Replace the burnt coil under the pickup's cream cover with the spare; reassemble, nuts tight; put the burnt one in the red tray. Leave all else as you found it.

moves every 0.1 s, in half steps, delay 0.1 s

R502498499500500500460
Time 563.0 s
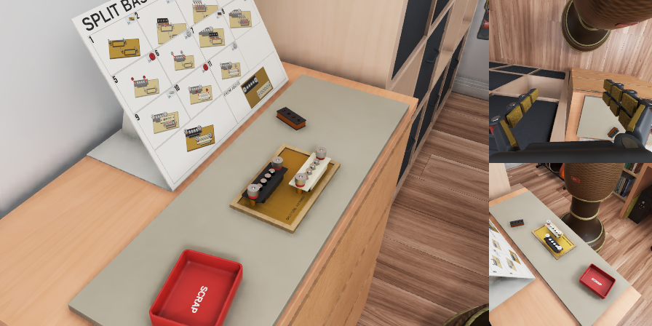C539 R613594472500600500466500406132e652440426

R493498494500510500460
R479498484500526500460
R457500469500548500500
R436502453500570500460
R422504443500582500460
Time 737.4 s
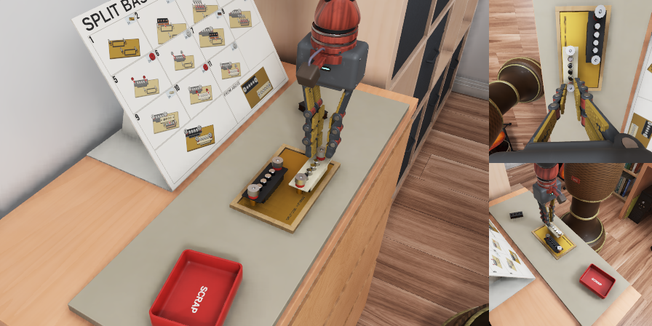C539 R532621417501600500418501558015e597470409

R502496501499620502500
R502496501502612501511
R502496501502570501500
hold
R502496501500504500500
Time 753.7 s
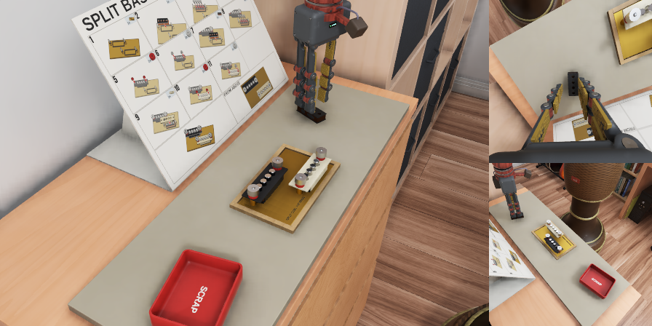C539 R533624459500600501421501438035e597475432

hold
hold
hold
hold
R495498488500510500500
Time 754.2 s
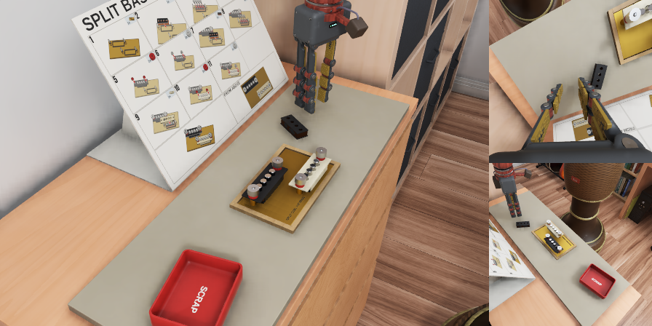C539 R533624459500600501421501438035e597475432

R482498474500520500500
R467496454500522500500
R458496441500520500500
R465498447500514500500
R477496465
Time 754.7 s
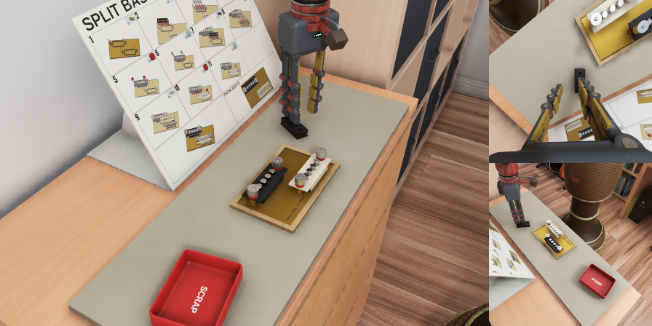C539 R526624448501600501412501452035e594477427

R492496485
hold
hold
R502496501
hold
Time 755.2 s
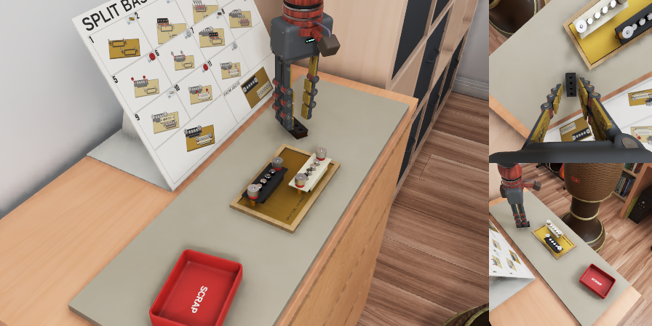C539 R523624445500600501412501453035e592478424

hold
R502496501
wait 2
R502504501
R502512501500498500482
R502516501
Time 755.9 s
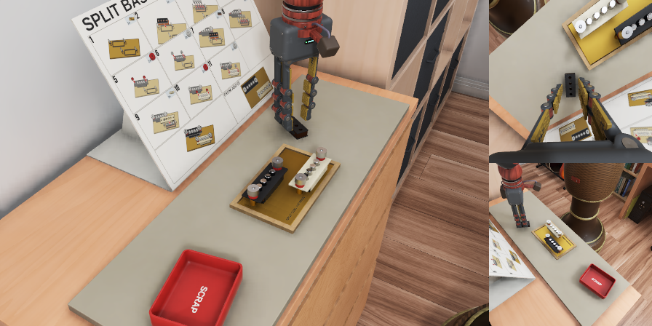C539 R523625445500600501412501453035e592478424

R501512502
R502506501499500502500
hold
R504496501
hold
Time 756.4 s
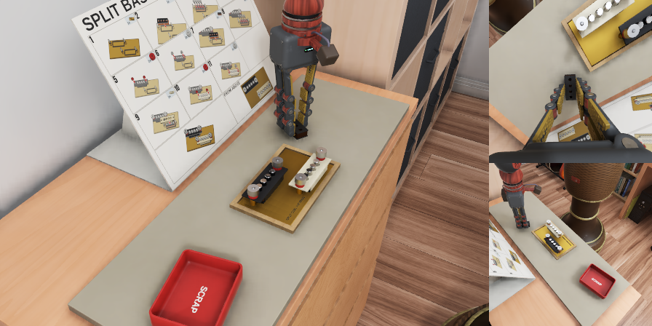C539 R523628445500600501412500452024e591480425

hold
hold
R502490501500500500490
R502482501
R502468501
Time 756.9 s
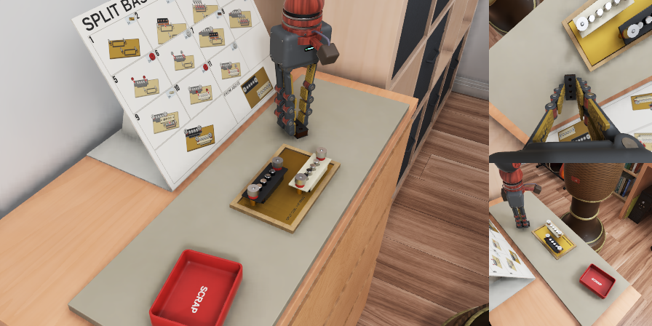C539 R523627445500600501412500452023e591480425

R502458501
R502452501
R502454499
R495462486500496500500
R488474468500490500500
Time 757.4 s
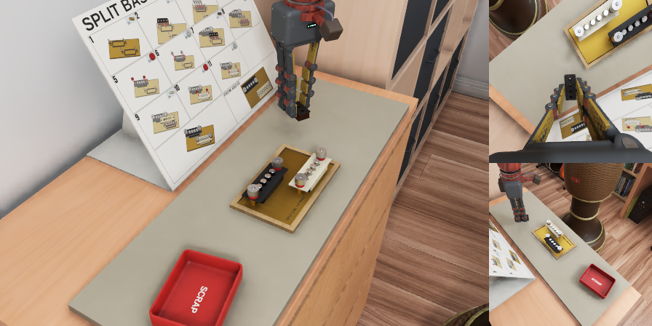C539 R523616444500600501413500451023e595473423

R478486438500484500500
R467492414500478500500
R462496403500476500500
R463498401498474499500
R465498401498474499500
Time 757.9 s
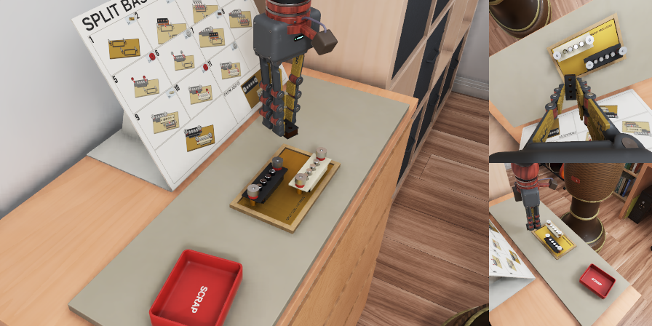C539 R515614424500600501422501437023e592474414

R463496401498474501500
R463496401498476501500
R465496401498476501500
R463496401498474501500
R463496401499474502500
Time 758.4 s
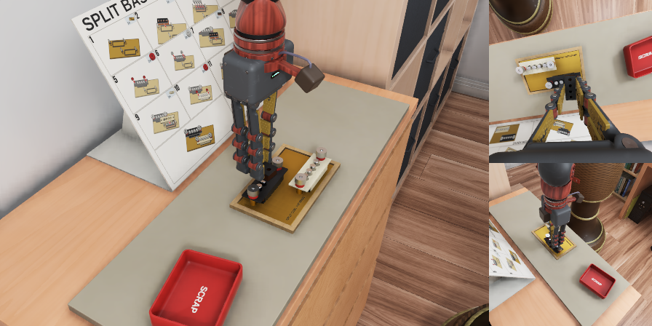C539 R504614397500600501440501420023e586478400

R462496403499476502500
R465496401498476499500
R465496401498474501500
R462496403498476501500
R464500403499482502500
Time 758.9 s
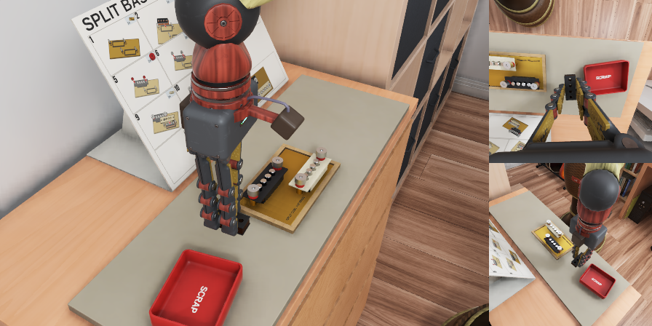C539 R493615370500600501460501408023e581486386

R465504408499488502500
R474510429498492501500
R484514454
R495514480
R501508496
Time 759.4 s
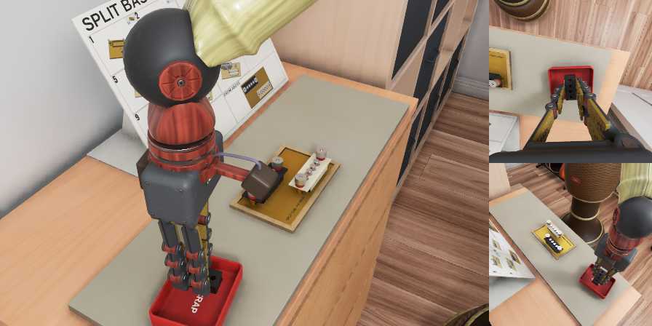C539 R485618350500600500468501405023e576498375

R503502503
hold
hold
hold
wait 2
R505494504
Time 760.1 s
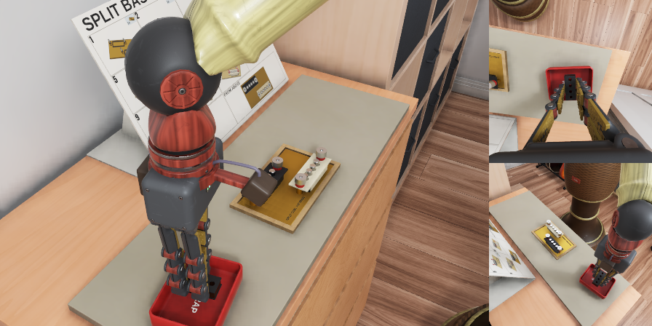C539 R485619350500600500468500405023e575499374

hold
hold
hold
R502502501
R504506501
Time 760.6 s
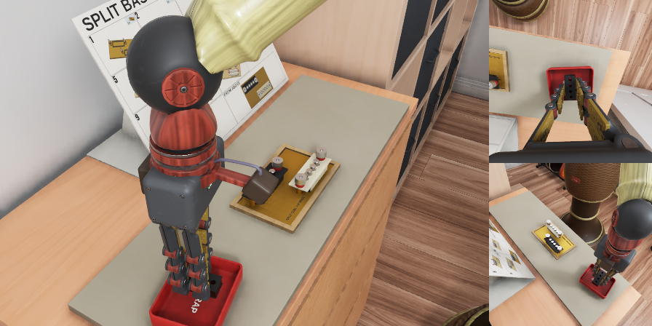C539 R485620351500600500468500405023e575499375

R504514501
R504518501
R504522501
R504520501
R504514501
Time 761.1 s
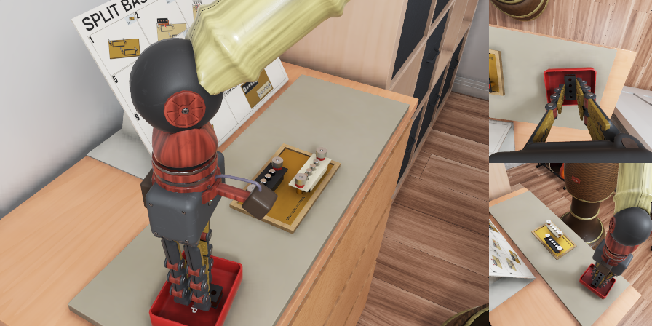C539 R485625351500600500468500405023e574502374

R504506501
Re487516494
R503498503
hold
hold
R502498501500500500512
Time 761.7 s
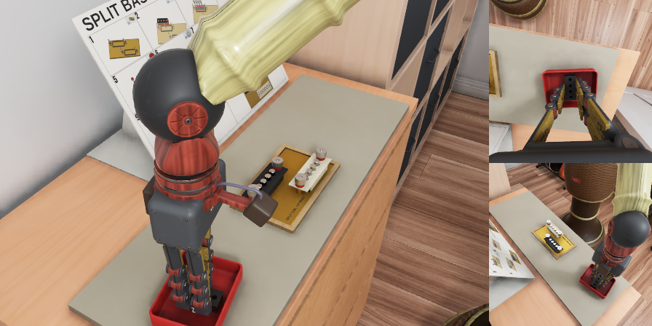C539 R485627351500600500468500405023e574503374

hold
hold
hold
hold
hold
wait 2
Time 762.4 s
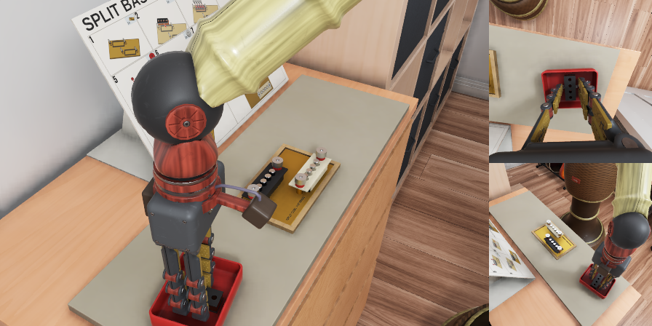C539 R485627350500600500468500405035e574504374

hold
hold
R504486501
R504474501500500500535
R502452501
R503434503
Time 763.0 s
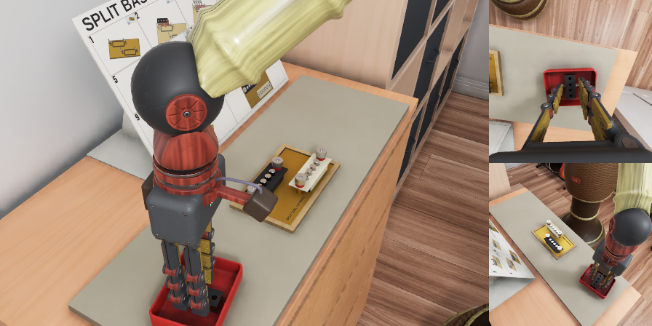C539 R485622350500600500468500405035e575500374

R503416503
R504408501
R502412501
R502426501
R502448501
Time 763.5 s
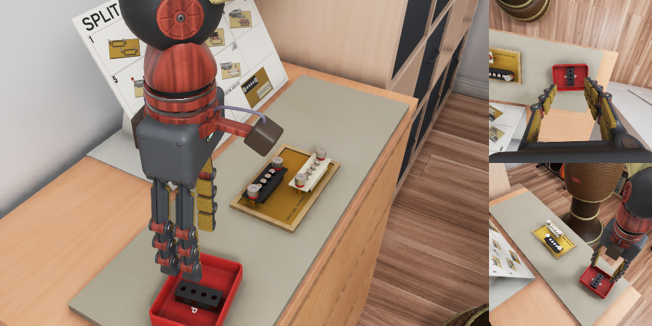C539 R485602351499600500468500405066e579490375

R502466501
hold
hold
R503496503
hold
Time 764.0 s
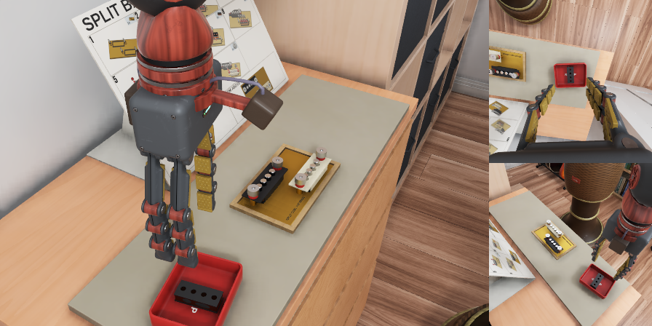C539 R485597351500600500468500405070e580487376

hold
R504496501
hold
hold
hold
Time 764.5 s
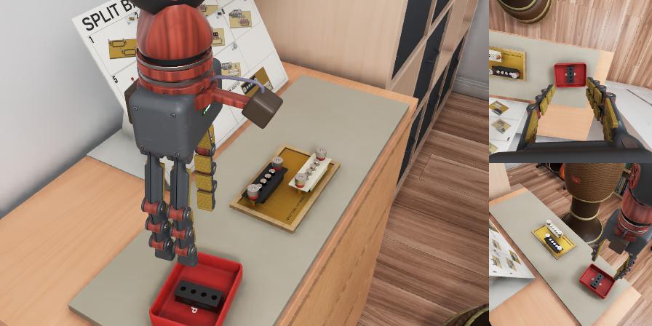C539 R485597351500600500468500405070e580487376

hold
hold
hold
hold
hold
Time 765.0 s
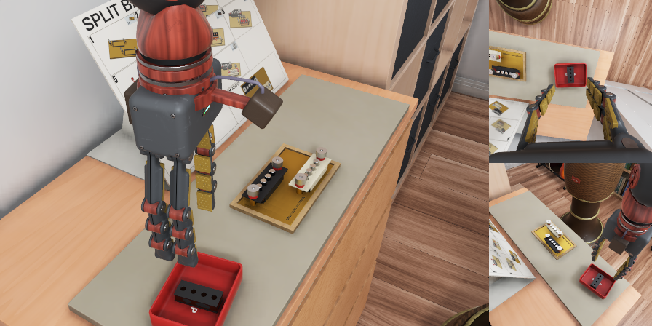C539 R485597351500600500468500405070e580487376

done
